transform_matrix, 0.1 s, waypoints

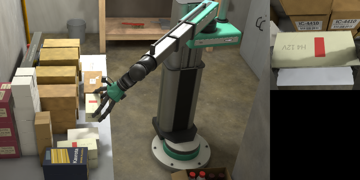R 635 -786 1054, -11 -70 -70, -99 16 0, 126, tips 18 -81 142, 18 81 142, -18 81 142, -18 -81 142. Camera 1831 -974 1962, -79 24 -56, 26 96 4
matrix: -0.109 -0.988 -0.113 0.635 -0.692 0.157 -0.705 -0.786 0.714 0.001 -0.700 1.054; gripper: 0.126; thumb: 0.018 -0.081 0.142; index: 0.018 0.081 0.142; middle: -0.018 0.081 0.142; ring: -0.018 -0.081 0.142

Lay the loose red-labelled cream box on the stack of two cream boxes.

matrix: -0.111 -0.988 -0.111 0.635 -0.700 0.157 -0.696 -0.786 0.705 0.000 -0.709 1.079; thumb: 0.018 -0.075 0.145; index: 0.018 0.069 0.147; middle: -0.018 0.069 0.147; ring: -0.018 -0.068 0.147
